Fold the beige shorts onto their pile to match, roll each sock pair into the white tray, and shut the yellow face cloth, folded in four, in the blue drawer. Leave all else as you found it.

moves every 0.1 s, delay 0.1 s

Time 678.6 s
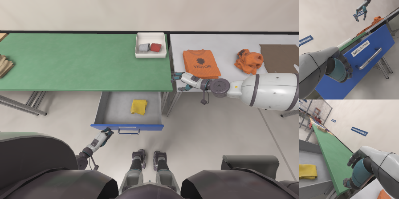C563 R548641352465588532435453560050t522523653i530593654m506594654e666546268 L427700282522586546463551422000t521449652i530434655m506437654e344582191 E500563

L500500507
L500500507
L500500509
L500500510m500499501
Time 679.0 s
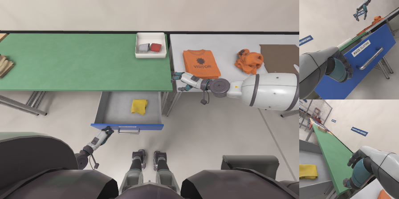C563 R548641352465588532435453560050t522523653i530593654m506594654e666546269 L427700284522586546463551422000t521449652i530434655m506438653e344583192 E500563

L500500511
L500500511
L500500513
L500500515500500500500
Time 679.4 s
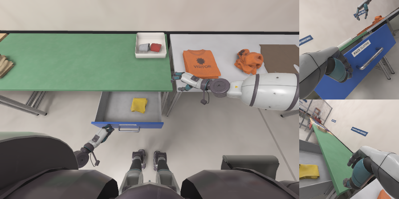C563 R548641352465588532435453560050t522523653i530593654m506594654e666546268 L427700288522586546463551422000t521449652i530434655m506438654e344585193 E500563

L500500518501499500500i500503499
L500501520502498499500
L500501522502498498500
L499502523503498498500
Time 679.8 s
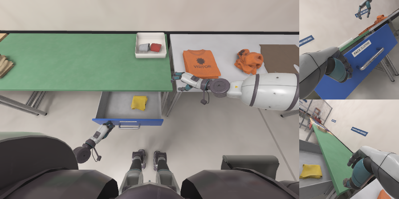C563 R548641352465588532435453560050t522523653i530593654m506594654e666546269 L427700295522585548465553423000t521449652i530435655m506438654e346588194 E500563

L499502523504497498500e510517499
L500503523505496498500e512520498
L500503522506495498500
L500504522506495497500
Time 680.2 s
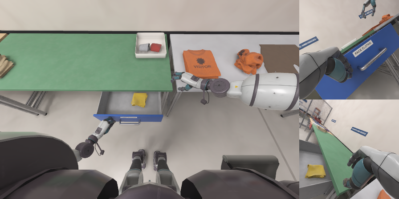C563 R548641352465588532435453560050t522523653i530593654m506594654e666545268 L427701304522581555470559425000t521449652i530435655m506438654e349595194 E500563

L500503523506495497500
L500504523507495498500
L500505522508494498500
L500505522508494498500
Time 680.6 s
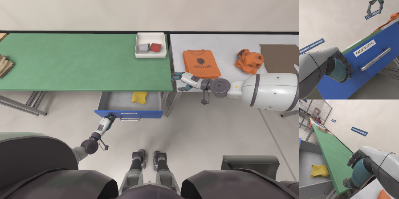C563 R548641351465588532435453560050t522523653i530593654m506594654e666545268 L427702313520574564477567430000t521450652i530435655m506439653e354603195 E500563

L500504522508494497500
L500504523507494498500
L500504523507495498500
L501505523507495499500
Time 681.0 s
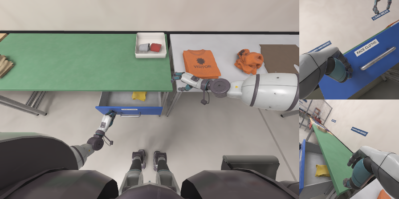C563 R548641351465588532435453560050t522523653i530593654m506594654e666545268 L427703323517566574485576436000t521450652i530435655m506439653e361613197 E500563

L501505522507495499500e521523506
L501504522507495499500
L500504522506495499500
L500503523505496499500
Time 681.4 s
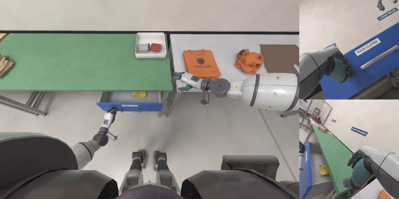C563 R548641352465588532435453560050t522523653i530593654m506594654e666545268 L427704332513557581491582444000t521450652i530435655m506439653e369622200 E500563

L500503524505496499500
L500503524504497499500t501497499i500503499
L500503523503498500500
L500502523
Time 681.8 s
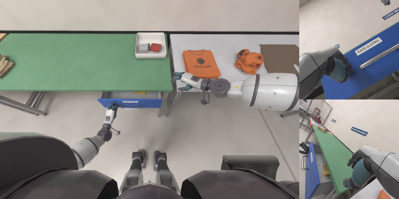C563 R548641352465588532435453560050t522523653i530593654m506594654e666545268 L427705341510551586495586449000t521450652i530435654m506438654e375628205 E500563

L500501523501499500500
L500500523e509508512
L500500521
L500500518
